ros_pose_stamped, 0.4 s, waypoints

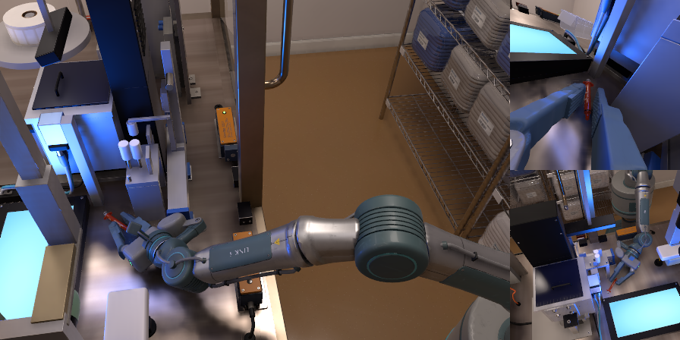R 861 -384 20, 57 -77 -29, -78 -62 8, 17. Camera 660 264 848, -10 -67 -73, -99 14 0
pose: {position: {x: 0.8607, y: -0.3843, z: 0.0200}, orientation: {x: 0.732, y: -0.331, z: 0.521, w: 0.288}}
gripper: {position: 0.0170}

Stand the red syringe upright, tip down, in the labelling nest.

pose: {position: {x: 0.8604, y: -0.3839, z: 0.0181}, orientation: {x: 0.732, y: -0.331, z: 0.521, w: 0.288}}
